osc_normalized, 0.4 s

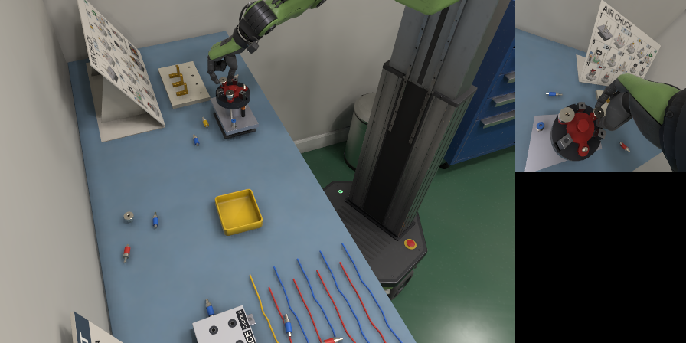R 393 -371 147, 2 1 -100, 58 -82 0, 6, tips 6 32 124, 21 63 125, 6 45 69, -10 42 62. Base. Camera 1021 448 927, -45 -48 -76, -73 68 1

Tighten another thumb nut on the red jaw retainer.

[0.000, 0.000, 0.000, 0.000, 0.000, 0.000, 1.00, -0.003, -0.029, 0.004, -0.014, 0.027, 0.003, 0.000, 0.000, 0.000, 0.000, 0.000, 0.000, 0.000, 0.000, -0.002]
